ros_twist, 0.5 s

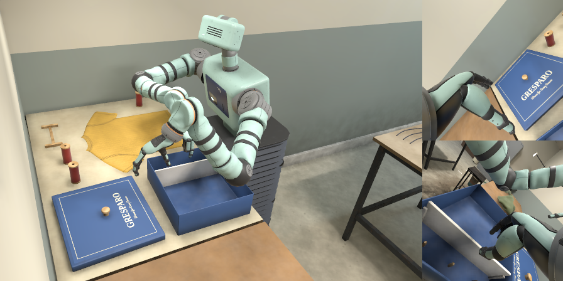R 357 217 138, 2 9 -100, 5 99 9, 21, tips 13 16 104, 13 62 105, 5 37 62. L 557 396 254, 0 0 -100, -100 1 0, 81, tips 13 10 103, 18 -89 104, 3 -90 105. Base. Camera 846 1207 923, -43 -72 -55, -88 46 8

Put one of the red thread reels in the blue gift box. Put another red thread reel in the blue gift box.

right_twist: {linear: {x: 0.034, y: -0.026, z: 0.028}, angular: {x: -0.02, y: 0.01, z: -0.24}}
right_gripper: {position: 0.026}
right_thumb: {thumb_x: -0.001, thumb_y: -0.007, thumb_z: 0.000}
right_index: {index_x: 0.000, index_y: 0.007, index_z: 0.000}
right_middle: {middle_x: 0.000, middle_y: 0.000, middle_z: 0.000}
left_twist: {linear: {x: 0.000, y: 0.000, z: 0.000}, angular: {x: 0.00, y: 0.00, z: 0.00}}
left_gripper: {position: 0.081}
left_thumb: {thumb_x: 0.000, thumb_y: 0.000, thumb_z: 0.000}
left_index: {index_x: 0.000, index_y: 0.000, index_z: 0.000}
left_middle: {middle_x: 0.000, middle_y: 0.000, middle_z: 0.000}
cmd_vel: {linear: {x: 0.000, y: 0.000}, angular: {z: 0.000}}
